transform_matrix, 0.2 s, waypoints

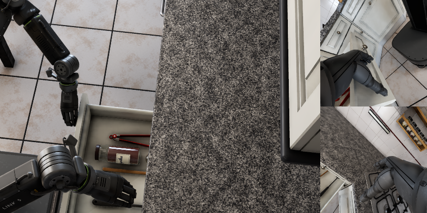R 556 -146 612, 0 0 -100, 100 0 0, 81, tips 13 -10 103, 18 89 104, 3 90 105, -11 90 102, -24 88 86. L 320 268 63, 15 -1 -99, 3 100 0, 81, tips 13 10 103, 18 -89 104, 3 -89 106, -10 -90 102, -20 -88 85. Camera 652 -415 1697, 0 41 -91, 99 10 4
right matrix: 0.000 1.000 -0.002 0.556 1.000 0.000 -0.001 -0.146 -0.001 -0.002 -1.000 0.612; gripper: 0.081; thumb: 0.013 -0.010 0.103; index: 0.018 0.089 0.104; middle: 0.003 0.090 0.105; ring: -0.011 0.090 0.102; little: -0.024 0.088 0.086
left matrix: -0.989 0.026 0.148 0.320 0.026 1.000 -0.006 0.268 -0.148 -0.002 -0.989 0.063; gripper: 0.081; thumb: 0.013 0.010 0.103; index: 0.018 -0.089 0.104; middle: 0.003 -0.089 0.106; ring: -0.010 -0.090 0.102; little: -0.020 -0.088 0.085

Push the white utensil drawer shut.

right matrix: 0.000 1.000 -0.001 0.556 1.000 0.000 0.000 -0.146 0.000 -0.001 -1.000 0.612
left matrix: -0.981 0.026 0.190 0.374 0.025 1.000 -0.008 0.269 -0.191 -0.003 -0.982 0.063; thumb: 0.013 0.011 0.104; little: -0.024 -0.088 0.086
